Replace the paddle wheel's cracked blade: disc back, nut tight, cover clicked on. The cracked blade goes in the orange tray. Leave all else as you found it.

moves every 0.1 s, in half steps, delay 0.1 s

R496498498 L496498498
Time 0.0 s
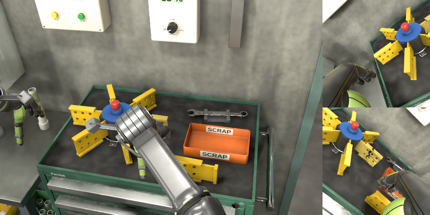C538 R484658406500600499516501599096t515488623i521606624m504606625r487607622l472604602e518627317 L403651431500600500484500401096t515512623i521394624m504394625r487393622l472396602e323619407

R496492498 L496494498
R498482499e500484500 L498482499e500484500
R498466499e502470501 L499466497e502466501
R498452499e500458500 L499454497e502456501
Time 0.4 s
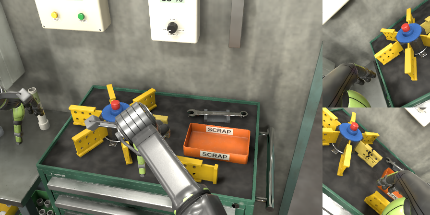C538 R484655406500600499516501599096t515488623i521606624m504606625r487607622l472604602e518626317 L403649431500600500484500401096t515512623i521394624m504394625r487393622l472396602e323618407

R496446498e498452499 L496446498e503454499
R496446498e498452499 L496446498e501454498
R497454497e500458500 L496454498e500456500
R499458497e501460498 L498458499e500458500
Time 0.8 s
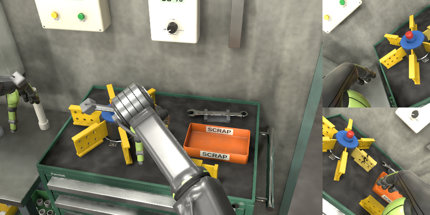C538 R484644406500600499516501599096t515488623i521606624m504606625r487607622l472604602e517616318 L403638431500600500484500401096t515512623i521394624m504394625r487393622l472396602e323608406

R499456497e500460500 L498458499e500458500
R496456498e500460500 L497458497e500460500
R496458498e500460500 L497458497e500460500
R496462498e500462500 L496460498e499462502
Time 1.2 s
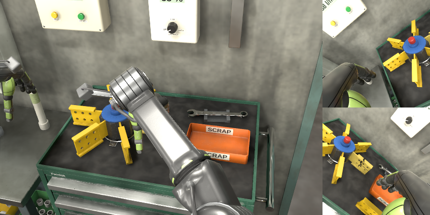C538 R484635406500600499516501599096t515488623i521606624m504606625r487607622l472604602e517607317 L403629431500600500484500401096t515512623i521394624m504394625r487393622l472396602e323599406

R497468497e504466500 L496468498e498464504
R497482497e504480500 L497484497e498476504
hold
hold
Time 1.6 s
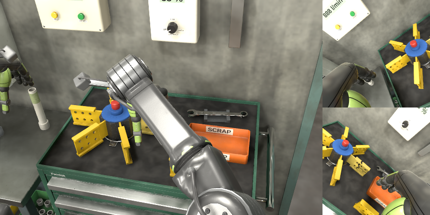C538 R484630406500600499516501599096t515488623i521606624m504606625r487607622l472604602e518600317 L403624431500600500484500401096t515512623i521394624m504394625r487393622l472396602e323592407

hold
hold
R496496498
B503496500
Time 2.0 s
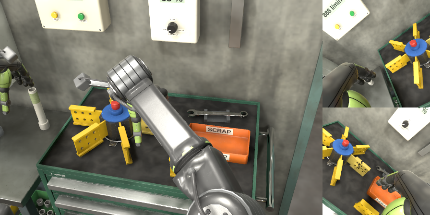C538 R484630406500600499516501599096t515488623i521606624m504606625r487607622l472604602e518600317 L403624431500600500484500401096t515512623i521394624m504394625r487393622l472396602e323592407

B511487500
B521476499
B530467499
B536460499
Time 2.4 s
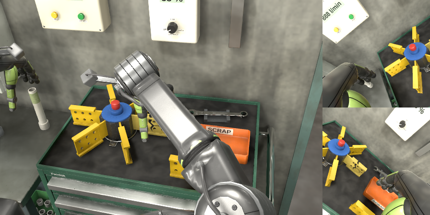C538 R490629409501600500516500599096t515488623i521606624m504606625r487607622l472604602e524600321 L409623434501600500484500401096t515512623i521394624m504394625r487393622l472396602e329592410

B539456499
B539456498
B536459498
B529466499
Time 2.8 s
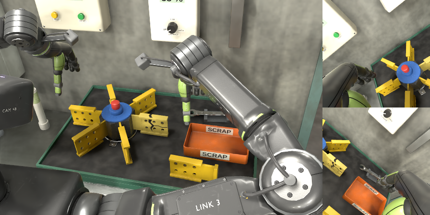C538 R515631424499600499517501599096t515488623i521606624m504606625r487607622l472604602e544600333 L434624450500600499484499401096t515512623i521394624m504394625r487393622l472396602e350592424

B521475500
B512486500
hold
hold
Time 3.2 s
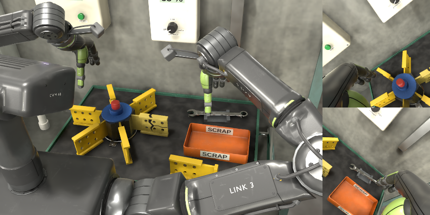C538 R525631430499600499517501599096t515488623i521606624m504606625r487607622l472604602e557599340 L444624455500600500484500401096t515512623i521394624m504394625r487393622l472396602e362592431

hold
hold
hold
hold
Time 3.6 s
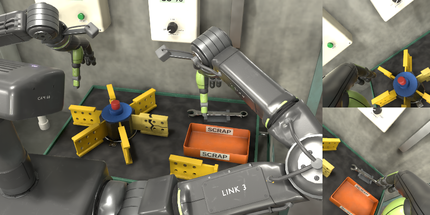C538 R523630429500600499517501599096t515488623i521606624m504606625r487607622l472604602e557600341 L442624454500600500484500401096t515512623i521394624m504394625r487393622l472396602e362592431

hold
hold
hold
hold
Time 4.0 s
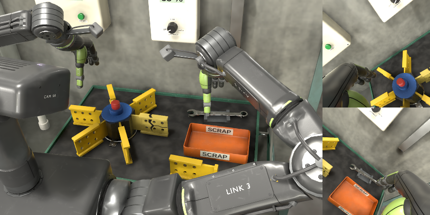C538 R524631429500600499517501599096t515488623i521606624m504606625r487607622l472604602e557600341 L443624455500600500484500401096t515512623i521394624m504394625r487393622l472396602e363592431

hold
R498500499500502504500
R496502498500504509500 L500500500
R491502496500508515500
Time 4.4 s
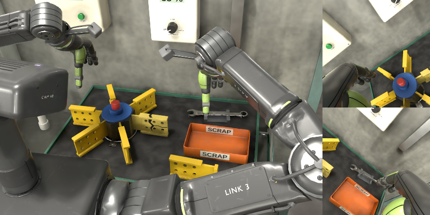C538 R524631429497600499518501598096t515488623i521606624m504606625r487607622l472604602e558600341 L443624455500600500484500401096t515512623i521394624m504394625r487393622l472396602e363592431

R485500494500512524500e504510491
R481500494501514533500e505514489
R478500495500516539500e507520488
R474500495498520545500e509524489
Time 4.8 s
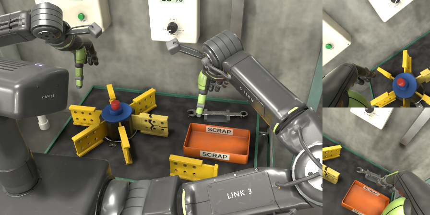C538 R520631429477597501526505596096t515488623i521606624m504606625r487607622l472604602e559603339 L443624455500600500484500401096t515512623i521394624m504394625r487393622l472396602e363592431

R471498496497524553500e511530490
R468492497493526560500e514536488
R464486498491528566500e513538490
R464480498488530573500e511540490
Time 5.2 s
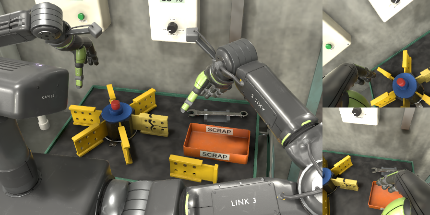C538 R513630429440580505538523590096t515488623i521606624m504606625r487607622l472604602e561609337 L443624455500600500484500401096t515512623i521394624m504394625r487393622l472396602e363592431

R463474499485530581500e512546492
R464466502478528586500e512548497
R467460505472526590500e512550503
R472456510466524594500e512556507
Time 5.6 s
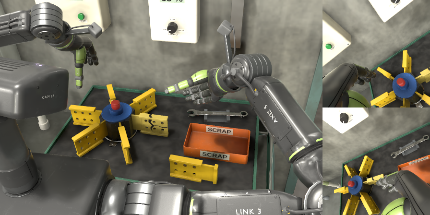C538 R504622429406532514532558575096t515488623i521606624m504606625r487607622l472604602e564618335 L443624455500600500484500401096t515512623i521394624m504394625r487393622l472396602e363592431

R476452511459522600500e512560514
R479450513452516601500e509560519
R482448516445508602500e507558525
R489452521435502605500e505558533 Le502500501
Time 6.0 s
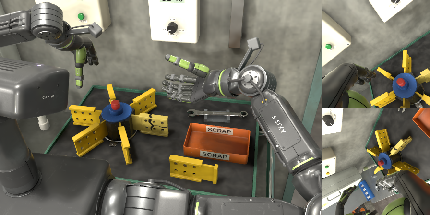C538 R500609433410468529485586548096t515488623i521606624m504606625r487607622l472604602e566630338 L443624455500600500484500401096t515512623i521394624m504394625r487393622l472396602e363592431

R489456526429494604500e505556539
R485462529423484602500e502552546
R481470533418474599500e499546552
R476476535413466595500e495540561
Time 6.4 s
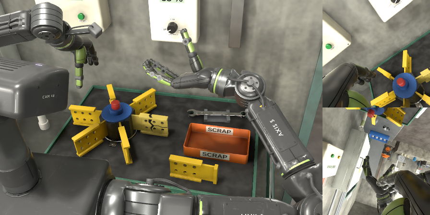C538 R499599440448434555421562500096t515488623i521606624m504606625r487607622l472604602e567642346 L443624455500600500484500401096t515512623i521394624m504394625r487393622l472396602e363592432

R466482538409460589500e492536564
R454486541404452587500e490524570
R443490547398448584500e487510575
R434496552394450578500e484502576
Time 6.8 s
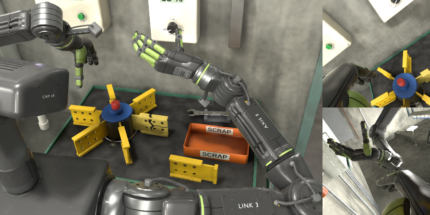C538 R492597451465456583413483454096t515488623i521606624m504606625r487607622l472604602e565649360 L443624455500600500484500401096t515512623i521394624m504394625r487393622l472396602e363592431

R430502557395458566500e484488572
R435512559403470552500e483472565
R449524558413486534500
R462536553420500518500
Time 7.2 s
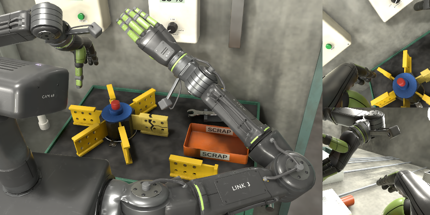C538 R478601464451504587448419475096t515488623i521606624m504606625r487607622l472604602e561646376 L443624455500600500484500401096t515512623i521394624m504394625r487393622l472396602e363592431

R476546546428510506500e493448525
R489556536434516496500e492450518 Le499504502
R496562524438518488500e492450514
R504562511439518485500e495450507
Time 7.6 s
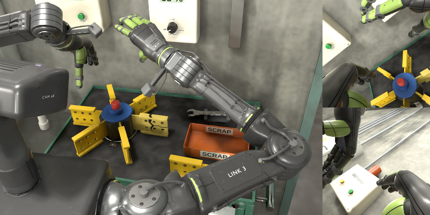C538 R474615473457548576450417524096t515488623i521606624m504606625r487607622l472604602e559636382 L443624455500600500484500401096t515512623i521394624m504394625r487393622l472396602e363592431

R509566500442518484500e494450504
R512562488446518483500e493450501
R517556477449516482500e492452499
R520550469451514481500e493456497
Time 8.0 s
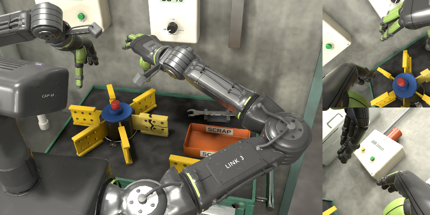C538 R477630472473580553448441562096t515488623i521606624m504606625r487607622l472604602e558625383 L443624455500600500484500401096t515512623i521394624m504394625r487393622l472396602e363592432

R521544466455514483500e493460497
R523536462459514484500e493464495
R523530462463512484500e492464494
R521524461469510486500e492470494
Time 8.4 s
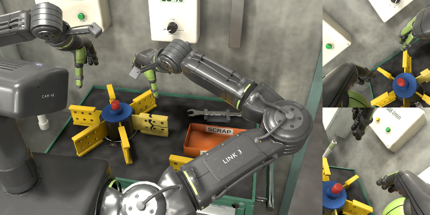C538 R483640463488596526450472582096t515488623i521606624m504606625r487607622l472604602e557616382 L443624455500600500484500401096t515512623i521394624m504394625r487393622l472396602e363592432

R519518462472508488500e493474495
R516512468476508490500e495478496
R512508472480506491500e494482498
R510506478485504494500e494488498
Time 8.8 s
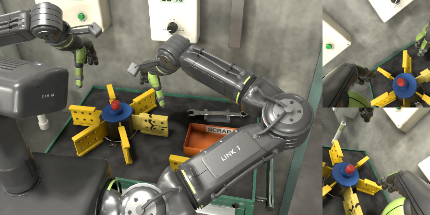C538 R488645455497600507454493588096t515488623i521606624m504606625r487607622l472604602e556610380 L443624455500600500484500401096t515512623i521394624m504394625r487393622l472396602e363592432

R507502483489502495500e496490498
R502498490494502498500
hold
R497500497
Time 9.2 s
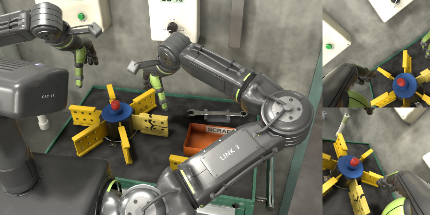C538 R489645452499600500455500589096t515488623i521606624m504606625r487607622l472604602e555608379 L443624455500600500484500401096t515512623i521394624m504394625r487393622l472396602e363592432

hold
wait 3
R497496497
R495494496
hold
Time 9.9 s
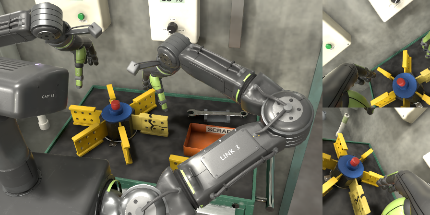C538 R489646452499600500455500589096t515488623i521606624m504606625r487607622l472604602e555608379 L443624455500600500484500401096t515512623i521394624m504394625r487393622l472396602e363592432

hold
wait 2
Li501500500r500508501l500501501
Li502500500m501500500r500538496l502520507
Li502500500m502500500r502562471l505552498
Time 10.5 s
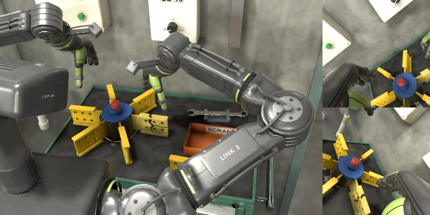C538 R489645452499600500455500589096t515488623i521606624m504606625r487607622l472604602e555608379 L443624455500600500484500401096t515512623i522395624m504394625r487399622l472397603e363592432

Lr502552451l507562471
Lr503524452l505539452
Ll502512463
Ll500499484
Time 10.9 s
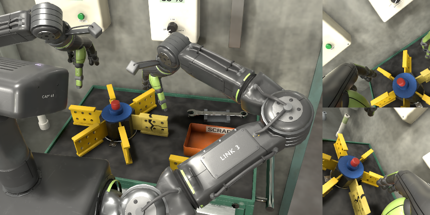C538 R489645452499600500455500589096t515488623i521606624m504606625r487607622l472604602e555608379 L443624455500600500484500401096t515512623i523394624m506394625r490460571l479462569e363592432

Ll501501497
Rm500499500 Lr500500499l501500498
Ri498500500m500485500r500492501l500499501
Ri496500500m500453485r500462496l502480507
Ri495500500m501445465r502438471l505448498 Ll500499499
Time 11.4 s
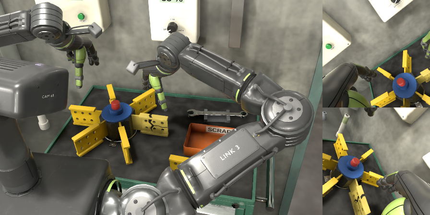C538 R489645452499600500455500589096t515488623i521606624m504602625r487605622l472604602e555608379 L443624455500600500484500401096t515512623i523394624m506394625r490460566l479462560e363592432

Rm502460454r502448450l507438471
Ri498500500m502484466r503476452l505461452
Rl502488463
Rm501499494l500501484
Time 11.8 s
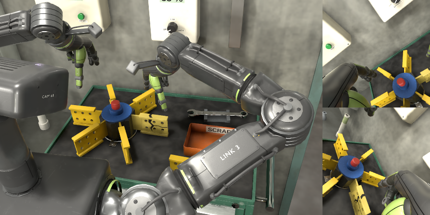C538 R489645452499600500455500589072t515488623i516604624m506545580r490540575l479538577e555608379 L443624455500600500484500401096t515512623i523394624m506394625r490460566l479461560e363592432

Rr500500498
R498504499t500511501i500489501m500500499l500500498 L499502502500502500500t500489501i500515501m500512500
R498512499501500498500i500489502 L501512507500506500500
R496520498t500513500i500487499 L505528518500514500500t500487501i501512500m500512500
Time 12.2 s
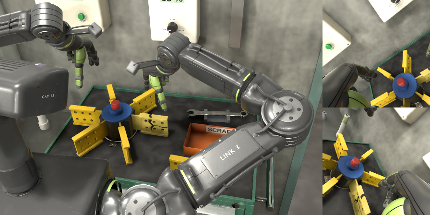C538 R489646452499600500455500589067t515491624i515602625m507544574r490540567l478539561e555608379 L443624455500600500483500401096t515509624i523399625m506397625r490460566l479461559e363592432

R496522498t500510496i500488490 L511544531500524500500t500488500i501511500m500512500
R498516499t500512489i500487485 L513560540501530498500t500488500i500512500m500512500
R498506499t501512484i501489485 L514568548501534498500t500489500i500512500m500512500
Rt501510487i501490492 L516570548501536498500t500489500i500505500m500510500e490556524
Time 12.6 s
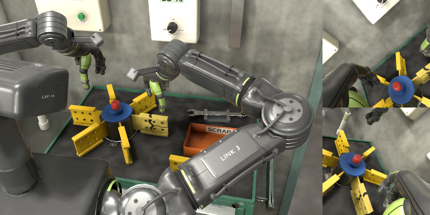C538 R489650452500600500455500589040t515508620i515582616m506544574r490540567l478539560e556610379 L446634462500600499468499405061t515493624i524417626m506414625r490460566l479461559e361600436

Rt501512492i501490497 L518570549501536498500t500497500i500504500m500505500e493554521
Rt501510497i501494499 L517568547503536499500t500497500i500502500m500504500e498552519
Rt500504499i501495500 L516564544503534499500t500501500i500501500m500501500
L514550534501526498500t500493499i500504499m500504499r500500499l500500499
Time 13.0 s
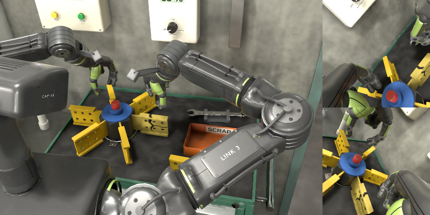C538 R489650452500600500455500589020t517522607i517570608m506544574r490540567l478539560e556610379 L450649472500600500443500418046t515485625i524424626m506423625r490460566l479461559e360611441

Rt500499500 L508534523500518500500t500497500i500500499m501500500r499500500l500501500
Rt500501500 L502518510500510500500t500494499i500503499m500503499r500500499l500500499
Rt501503500 L499506502t500501500i500498500m500499500r500500501l500500501
Rt500502500i500497499r500500499l501501499 Li500498501
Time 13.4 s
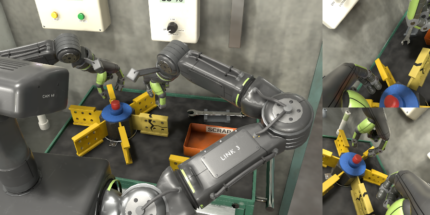C538 R489650452500600500455500589017t517523606i517568608m506544574r490540567l478539560e556610379 L452658478500600500431499427039t515480624i524426625m506426625r490460565l479461559e361618443

Rt500502500i500500499 Li500498501
Ri500501500
hold
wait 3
L497494497
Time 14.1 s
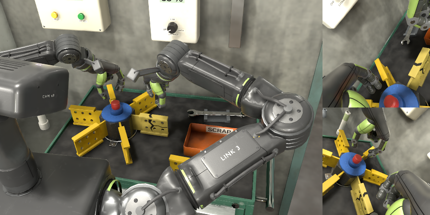C538 R489650452500600500455500589014t517526606i517568608m506544574r490540566l479539559e556610379 L452658478500600500432500427041t515481624i524425625m506425625r490460566l479461560e361618443

hold
L497496497
hold
hold
L499508497
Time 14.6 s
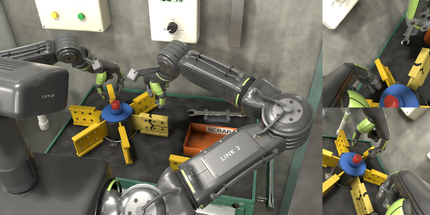C538 R489650452500600500455500589014t517526606i517568608m506544574r490540566l479539559e556610379 L452658478500600500432500427041t515481624i524425625m506425625r490460566l479461560e361618443

L502518496
L503528497
L503532497503500499500
L502534496
